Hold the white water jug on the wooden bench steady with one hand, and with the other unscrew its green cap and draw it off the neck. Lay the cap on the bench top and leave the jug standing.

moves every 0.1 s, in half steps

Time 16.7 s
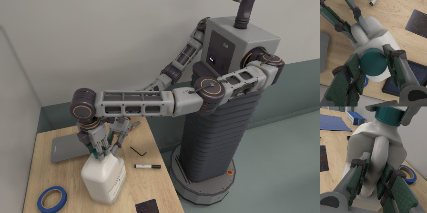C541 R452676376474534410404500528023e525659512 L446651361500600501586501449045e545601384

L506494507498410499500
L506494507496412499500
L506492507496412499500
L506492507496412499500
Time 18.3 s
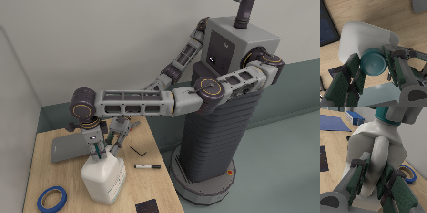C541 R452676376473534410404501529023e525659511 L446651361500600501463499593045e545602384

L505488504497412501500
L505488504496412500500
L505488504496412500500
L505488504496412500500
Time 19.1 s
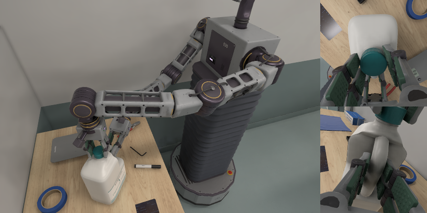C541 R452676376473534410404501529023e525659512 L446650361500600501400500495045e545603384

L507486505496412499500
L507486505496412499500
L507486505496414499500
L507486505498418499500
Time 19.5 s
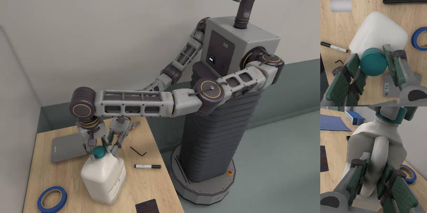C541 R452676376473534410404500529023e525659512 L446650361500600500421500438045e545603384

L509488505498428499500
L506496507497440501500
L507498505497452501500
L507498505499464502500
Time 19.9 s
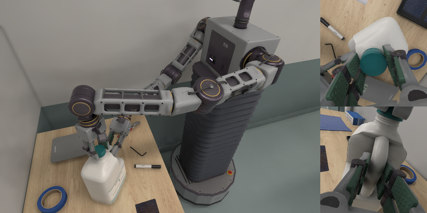C541 R452676376473534410404500528023e525659512 L446649361500600500450500414045e544602385

L509498505500478500500
L509496505500490500500
hold
hold
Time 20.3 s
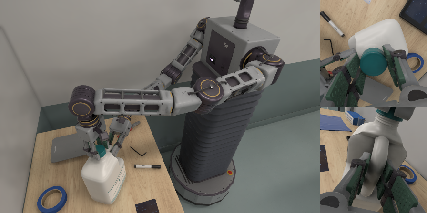C541 R452676376473534410404500528023e525659512 L446649361500600500459500409045e544603385

hold
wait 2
L509498505
L511498506
hold
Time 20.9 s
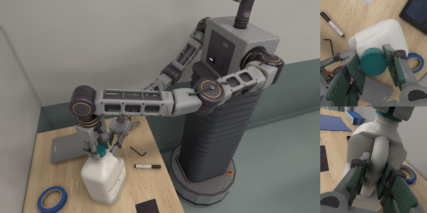C541 R452676376473534410404500528023e525659512 L446649361500600500459500409045e545603384

hold
hold
L506486507
L506474507
L507464505
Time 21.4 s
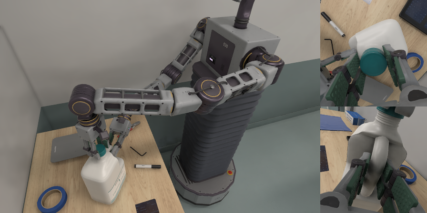C541 R452676376473534410404500528023e525659512 L446647361500600500459500409045e545602385

L511464506
L521472506500502500500
L534480506500504500500
L541486505502506501500
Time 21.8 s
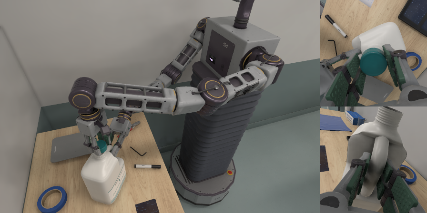C541 R452676376474534410404500528023e525659512 L449642361500600499457499410045e548602380

L547488505502506501500
L557490507503508499500e540526457
L564492507501508498500e546530457
L568494506501508498500
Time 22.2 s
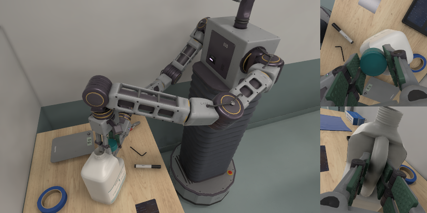C541 R452676376474534410404500528023e525659512 L458640361500600500453499412045e559607368

L575502505501510498500
L585512506503512499500
L590526506503514499500
L592546507503514499500
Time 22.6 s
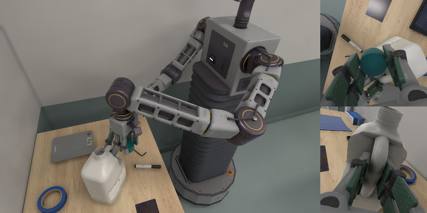C541 R452676376474534410404500528023e525659512 L476643362499600499445499416045e574613356

L581568505503514499500
L566584506501514498500
L549596506501514498500
L534604506501514498500
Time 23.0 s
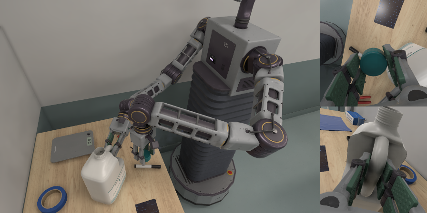C541 R452676376474534410404500528023e525659512 L490661362500600499437499422045e589619351

R503494503 L522608504503512499500
L514608503500510500500
L508608501499510502500
L503608503499510502500
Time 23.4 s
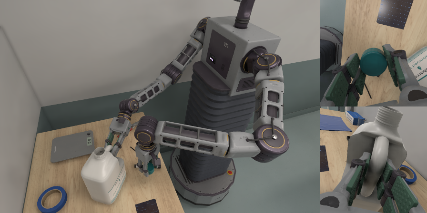C541 R452676376474534410404500528023e525658512 L493684362501600500431500427045e593626351

L501604503499508502500
L500596504499506502500
L501584503500506500500
L501568503500506500500
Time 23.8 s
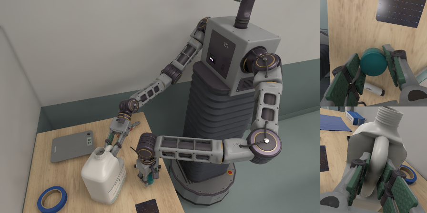C541 R452676376474534410404500528023e525658512 L492705362501600500428501431045e592633354

L501546503
L503530503
L501516503
L500508504
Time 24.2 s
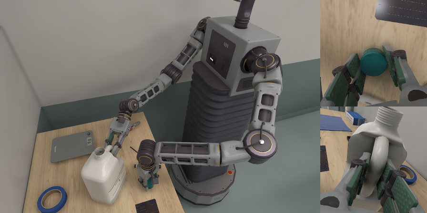C541 R452676376474534410404500528023e525658512 L492713362501600500427501432045e591636355

L501502503
L503502503
hold
hold
R503494503500500500523 L503502503500500500525
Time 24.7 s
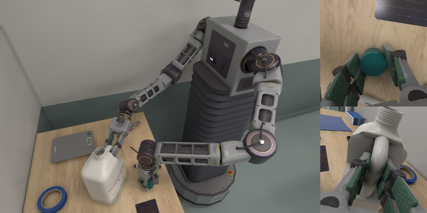C541 R452676376474534410404500528023e525658511 L492714362500600500427500432045e592636355

hold
hold
hold
hold
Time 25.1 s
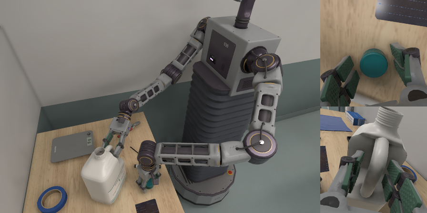C541 R452675376474534410404500528046e525658511 L492714362500600500427500432070e592636355

hold
L501494503
L501494503
R505494510 L501488503
R507490520 L501478503
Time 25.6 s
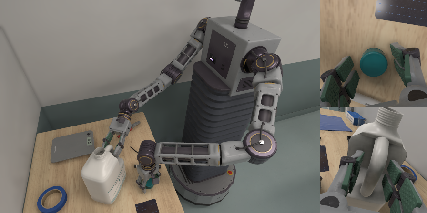C541 R453675376474534410404500528046e525659512 L492714362500600500427500432070e592636355

R511486534 L503458503497500501500
R517480547 L506438507496500505500
R519474558e510534540 L511422506494500511500
R521472563 L514414509491500518500e540462474
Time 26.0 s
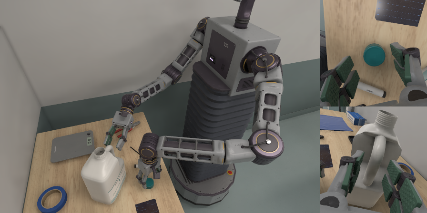C541 R455673383474534410404500528046e527665520 L493705363497600498427497432070e596632352

R520472565 L521412512487500523500e548460473
R520472565 L528414517486500525500
R518476560 L533428521487500523500
R515480551 L531442520490500520500
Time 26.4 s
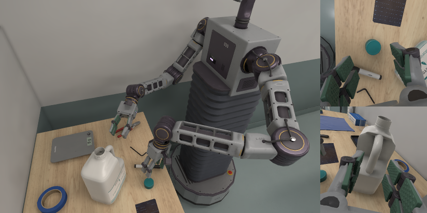C541 R459667398474534410404500528046e530672531 L499686366479597488429476433070e608624347

R508484535 L524462515493500512500
R504492517 L512482507498500506500
hold
hold
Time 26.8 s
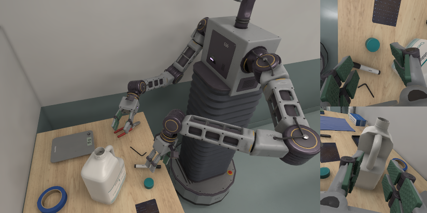C541 R460666402474534410404500528046e530673534 L502681367473595485431470434070e613621346

hold
hold
hold
L499494502
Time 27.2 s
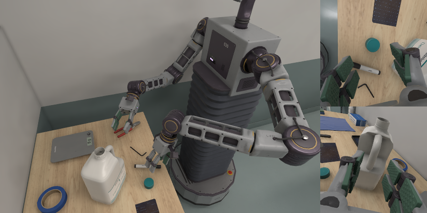C541 R460666402474534410404500528046e530673534 L502682367473595486431471434070e613621346

R503496503 L496496500
hold
hold
hold
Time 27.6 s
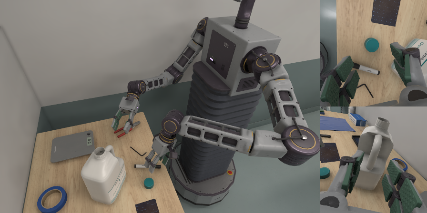C541 R460666402474534410404500528046e530673534 L501682367473595486431471434070e613621346

hold
hold
hold
L501496503
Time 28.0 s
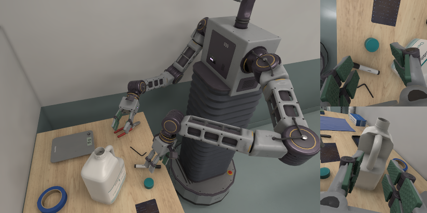C541 R460665402474534410404500528046e530673534 L501681367473595486431471434070e613621346

R501496503
hold
hold
hold
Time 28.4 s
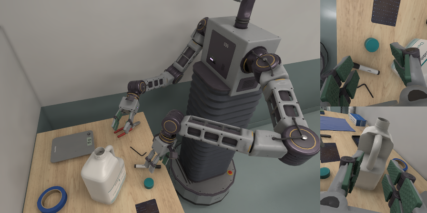C541 R460666402474534410404500528046e530673534 L501681367473595486431471434070e613621346

done
